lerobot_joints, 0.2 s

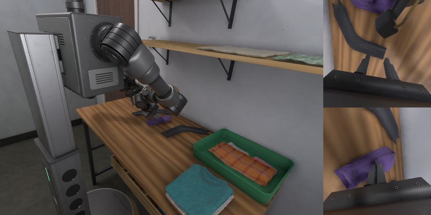R joints 45 8 -85 90 -56 -86 57, 498 -34 34, 66 -10 -74, 73 -11 67, 4. L joints 21 17 -53 116 47 -112 -86, 448 138 107, 24 -3 -97, -97 9 -25, 40. Torso joints 850. Base. Camera -268 -745 585, 68 61 -41, 68 -73 5
{"right_j1.pos": 44.7, "right_j2.pos": 8.3, "right_j3.pos": -85.0, "right_j4.pos": 90.0, "right_j5.pos": -56.0, "right_j6.pos": -86.3, "right_j7.pos": 57.3, "right_grip.pos": 3, "left_j1.pos": 20.8, "left_j2.pos": 16.8, "left_j3.pos": -53.3, "left_j4.pos": 116.3, "left_j5.pos": 47.3, "left_j6.pos": -112.3, "left_j7.pos": -86.3, "left_grip.pos": 36, "t1.pos": 849.8, "forward.pos": 0.0, "left.pos": 0.0, "turn_left.pos": 0.0}

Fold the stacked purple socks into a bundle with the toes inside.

{"right_j1.pos": 45.0, "right_j2.pos": 8.2, "right_j3.pos": -86.7, "right_j4.pos": 90.6, "right_j5.pos": -55.3, "right_j6.pos": -86.8, "right_j7.pos": 58.0, "right_grip.pos": 17, "left_j1.pos": 20.8, "left_j2.pos": 16.8, "left_j3.pos": -53.3, "left_j4.pos": 116.3, "left_j5.pos": 47.3, "left_j6.pos": -112.3, "left_j7.pos": -86.3, "left_grip.pos": 36, "t1.pos": 849.8, "forward.pos": 0.0, "left.pos": 0.0, "turn_left.pos": 0.0}
